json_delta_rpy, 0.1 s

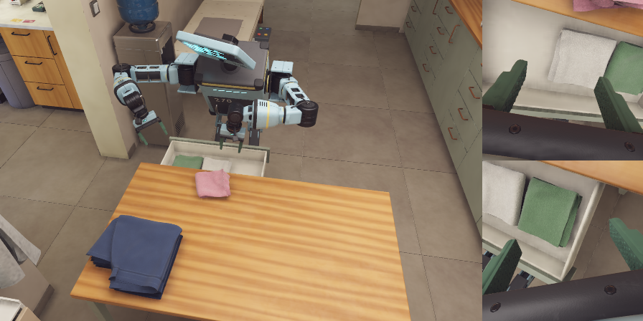R 431 -324 910, 12 41 -90, 51 -81 -29, 98. L 452 55 914, 1 -13 -99, 4 -99 13, 76. Base. Camera 1671 326 2033, -71 -13 -69, -17 98 0

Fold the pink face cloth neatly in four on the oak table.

{"left": {"position": {"x": 6.6, "y": 6.6, "z": 0.1}, "rotation": {"roll": -1.3, "pitch": 0.0, "yaw": 0.5}}}
